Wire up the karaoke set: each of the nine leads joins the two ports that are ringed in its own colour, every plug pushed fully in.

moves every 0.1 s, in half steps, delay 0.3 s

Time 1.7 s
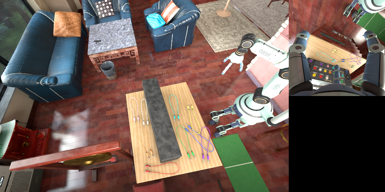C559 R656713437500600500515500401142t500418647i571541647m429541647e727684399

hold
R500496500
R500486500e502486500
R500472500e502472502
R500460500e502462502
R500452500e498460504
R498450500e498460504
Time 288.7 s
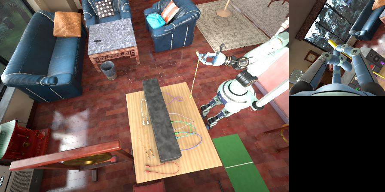C559 R580662426405491531493599510012t500528600i506503646m493503646e718649434

R490540521502506488500
R494542509503504486500
R500546498501502484500
R504552489499498482500
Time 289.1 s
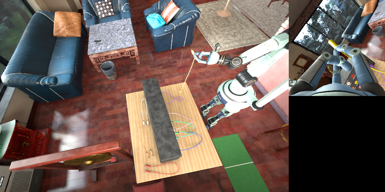C559 R576669434408498539503599513012t500528600i506503646m493503646e714648431

R506556479500494480500
R508560469502492480500
R512564457502488478500
R516568450501486476500
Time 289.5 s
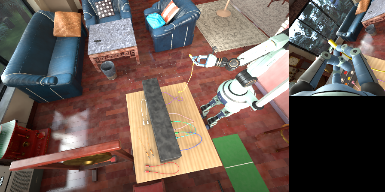C559 R576680433408509539515598514012t500528600i506503646m493503646e712648431

R516568446501484474500
R512568445503484474500
R510568447503484474500
R510570445503484474500
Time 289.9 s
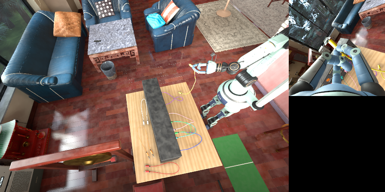C559 R579695423408524531530594517012t500528600i506503646m493503646e711647433

R510570445503484472500
R508570447503484472500
R503570450503486474500
R498570455503488474500
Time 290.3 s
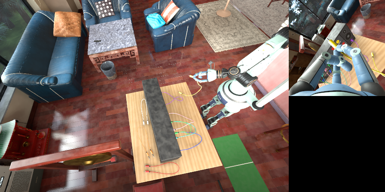C559 R582711411411541521545586524012t500528600i506503646m493503646e705647433

R492568458503490474500
R487566461501490476500
R482568464500492478500
R477568469502494478500
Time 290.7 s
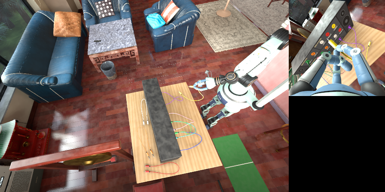C559 R582726400419558514559575531012t500528600i506503646m493503646e695647428

R473566472502494480500
R468564476499496482500
R463562481499498484500
R461560482499498486500
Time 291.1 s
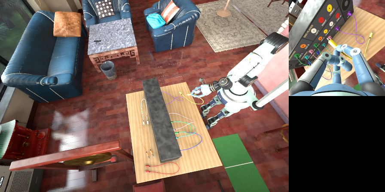C559 R578742392430570511569563535012t500528600i506503646m493503646e681648420

R456556486498500487500
R451552489498500491500
R447548492499502494500
R442544493499502496500
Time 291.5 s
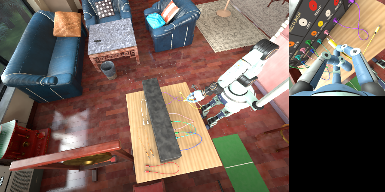C559 R570756388439579510576554536012t500528600i506503646m493503646e666654412

R442540493496502497500
R448536494
R454532495498502500500
R456528496
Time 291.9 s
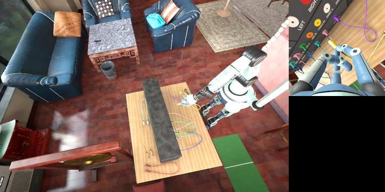C559 R557766386443582510579551534012t500528600i506503646m493503646e652661408

R460522495498502502500
R465518493
R469514494
R472510495500500502500
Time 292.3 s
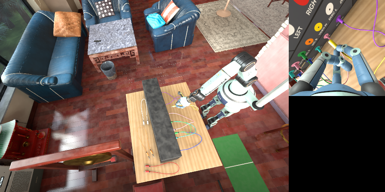C559 R547773385444582509580551533012t500528600i506503646m493503646e643668405

R478508496499500504500
R482506497
R486504497
R490502498
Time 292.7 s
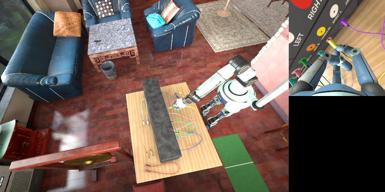C559 R540776384443582509579552532012t500528600i506503646m493503646e639672404

hold
R498500500500500502500
hold
hold
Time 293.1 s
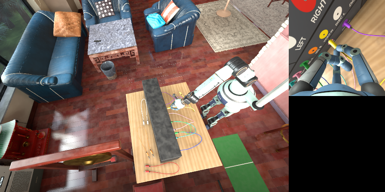C559 R538777383442581509579553531012t500528600i506503646m493503646e637673403

R490500500500500498500
R482498499501500496500
R482498499
R486498497
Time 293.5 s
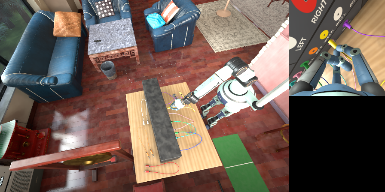C559 R537777383442581509579553531012t500528600i506503646m493503646e637674403

R488500498
R488500498
R490500498
Ri485498492m514497493
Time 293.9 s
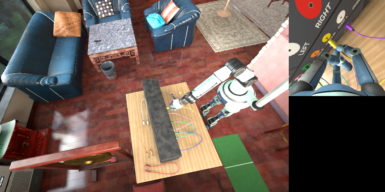C559 R534776383443582509580552531012t500528600i506503646m493503646e635676403

Rt500500501m514496492
Rt500500502
Rt500500502
hold
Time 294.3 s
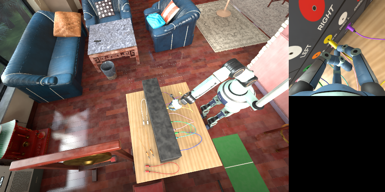C559 R532776383443582509580552531013t500528600i506505646m493505646e634677403

R496500497
R491500496499500504500
R485498495499500508500
R483496495499500508500
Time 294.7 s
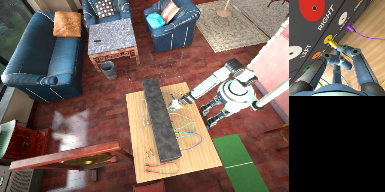C559 R532776383443582509580552531014t500528602i506505646m493505646e634677403

R479496494499500508500i485495491
R479498494i486493491m515492491
R481498494
hold
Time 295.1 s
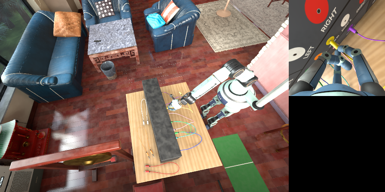C559 R530776382440579509577556531017t500528602i505508646m492508647e633678402

Ri486490490m515489490
R486502497
hold
Ri503502500m498501500
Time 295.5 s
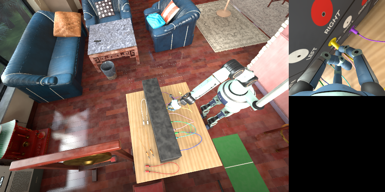C559 R529775381440579509577556531019t500528602i506510647m493510647e633678402

Ri507504500m493504500
Ri509505500m490505500
Ri509504500m489504500
Ri506501501m492502501
Rt500500501i500497501m501497501
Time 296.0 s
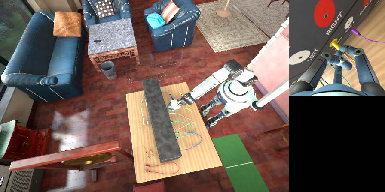C559 R528775381439579508577556531026t500528602i511514646m488513647e633678402

Ri497494501m505495500
Ri497494499m505494499
Ri498495499
Rm501497499
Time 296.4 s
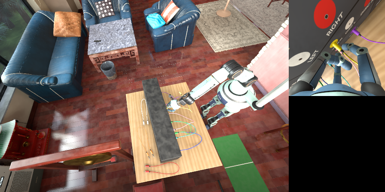C559 R527775381439579508577556531030t500528603i515513647m484513648e632678402

hold
hold
hold
R521490506498500498500
R546478513499502496500
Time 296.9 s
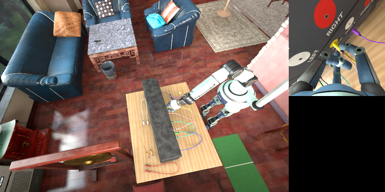C559 R528775381439579508577556531024t500528603i513508646m486508646e633678402

R571462524497508493500
R587450533493514493500
R592444540491518494500
R590442543491520494500
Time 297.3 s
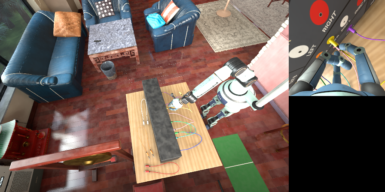C559 R537771384441580509579555528024t500528603i513508646m486508646e639671405

R585440546491520496500
R584438550490520498500
R581438554490520498500
R579436556490522500500
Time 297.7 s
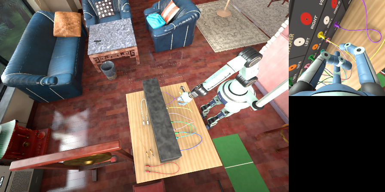C559 R557758393444582510583554513024t500528603i513508646m486508646e657657412

R575436555489524504500
R571436554489524506500
R558446548491520504500
R546458539493516505500
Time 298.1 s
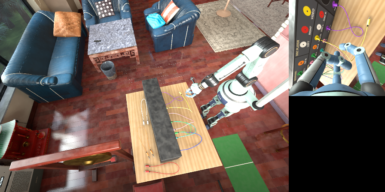C559 R574745405445582512582556495024t500528603i513508646m486508646e679649421

R529472528495510505500
R519480518
R510488510500502502500
R505496505
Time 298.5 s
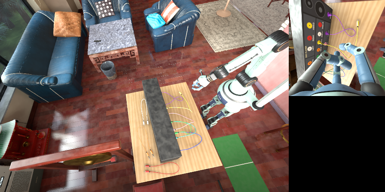C559 R585735414442580514578559482024t500528603i513508646m486508646e695646426

R502498502
hold
hold
hold
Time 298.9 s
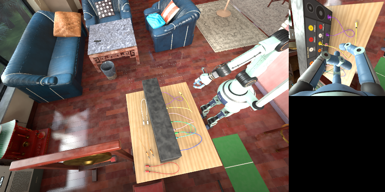C559 R586734415442580514578560481024t500528603i513508646m486508646e698646427

hold
B499499501
B498496504
B497493507
B496491509
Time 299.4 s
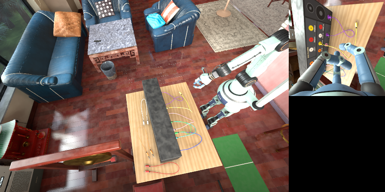C559 R586734415442580514578560481024t500528603i513508646m486508646e698646427

B495489512
B494486515
B493484517
B492481519
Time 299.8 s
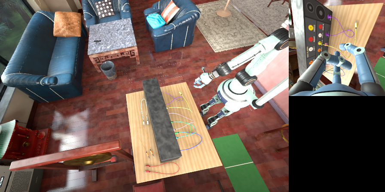C559 R587734416441580512578560483024t500528603i513508646m486508646e698646431

B491479522
B490477524
B489475527
B488473529
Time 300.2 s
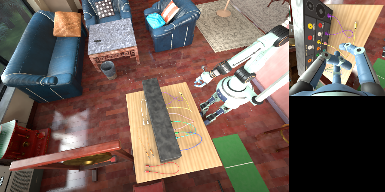C559 R589733419441580509579560488024t500528603i513508646m486508646e699646440

B487471530
B487469532
B487468533
B486466535
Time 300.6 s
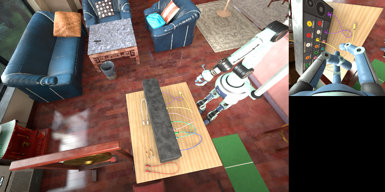C559 R592733422440580504580560495024t500528603i513508646m486508646e699646453

B485464537
B485464538
B484463539
B484462540
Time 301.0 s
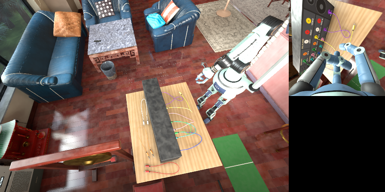C559 R594733427440580497580560504024t500528603i513508646m486508646e698646470

B484461540
B483460541
B483460542
B483460542
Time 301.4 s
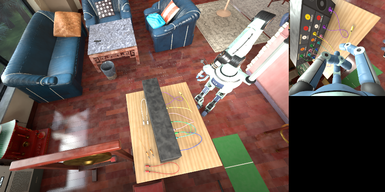C559 R597733433441580490579560513024t500528603i513508646m486508646e694646488

B484460541
B484460542
B484460541
B483460541
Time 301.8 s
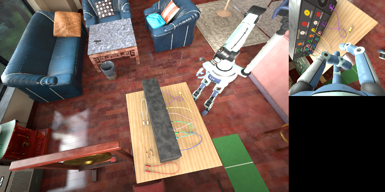C559 R598733440442580483576560523024t500528603i513508646m486508646e688646507

B483462540
B484463539
B485463538
B485464538
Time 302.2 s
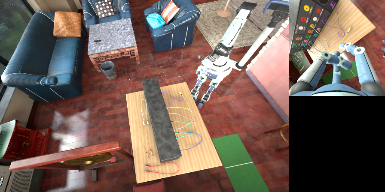C559 R599733446445580475573560533024t500528603i513508646m486508646e680646524

B485465536
B486467534
B487469533
B488470531
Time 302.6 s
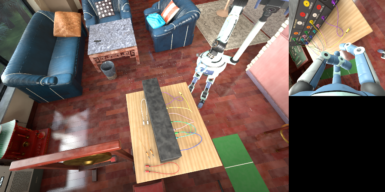C559 R599733452448580469569560541024t500528603i513508646m486508646e670646539

B488472529
B489475527
B490477525
B490479522
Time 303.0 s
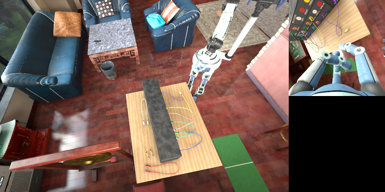C559 R598733457452580464565560547024t500528603i513508646m486508646e661646550

B491481520
B493483518
B494485515
B495488512
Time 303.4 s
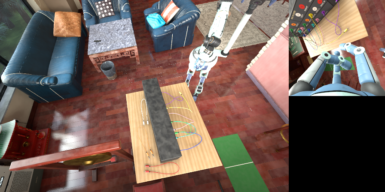C559 R598733461454580461561560552024t500528603i513508646m486508646e654646558

B496491510
B497493507
B498496504
hold
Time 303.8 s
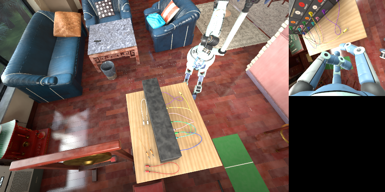C559 R597733463456580459559560554024t500528603i513508646m486508646e649646562

B499499501
B500498501
B500497501
B500496502
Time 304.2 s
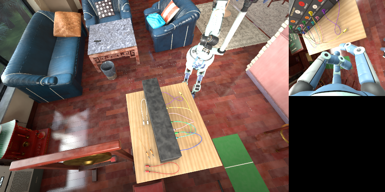C559 R597734463456580459558560555024t500528603i513508646m486508646e648646563

B500495502
B500494503
B500492503
B500491504
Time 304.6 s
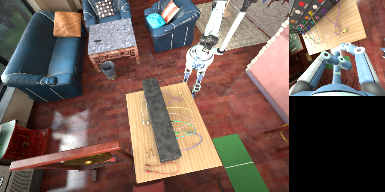C559 R596733463456580459558560555024t500528603i513508646m486508646e647646563

B500490504
B500489505
B500488505
B500487506
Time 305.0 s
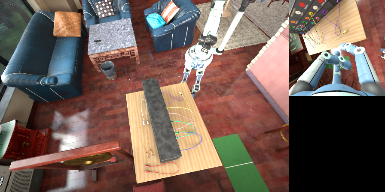C559 R593733464457580458558560556024t500528603i513508646m486508646e643646564

B500485506
B501484506
B501483507
B500483508
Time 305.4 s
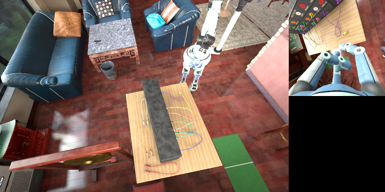C559 R590733464458580457557560557024t500528603i513508646m486508646e637646566

B500482508
B500480508
B500479509
B500478510
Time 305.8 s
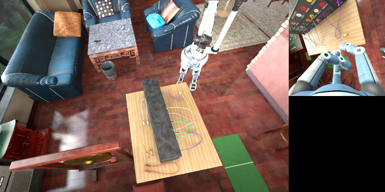C559 R584733465459580457555560558024t500528603i513508646m486508646e630646568

B501477510
B501476510
B500475510
B500474511
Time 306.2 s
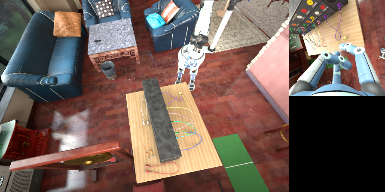C559 R578733466460580455553560559024t500528603i513508646m486508646e620646570

B501474511
B501473512
B500472512
B500470512
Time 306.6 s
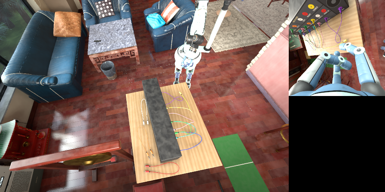C559 R570733467461580454552560561024t500528603i513508646m486508646e609646572

B501469513
B501469513
B501469514
B501468514
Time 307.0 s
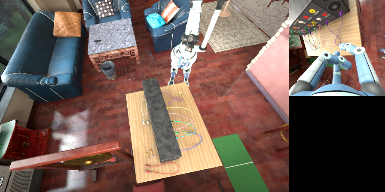C559 R561733468463580453549560563024t500528603i513508646m486508646e596646574

B500467514
B500466514
B501465514
B501465515
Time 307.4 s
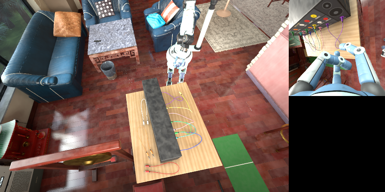C559 R552733468465580451546560565024t500528603i513508646m486508646e582646576

B501464516
B501464515
B501463515
B501463516
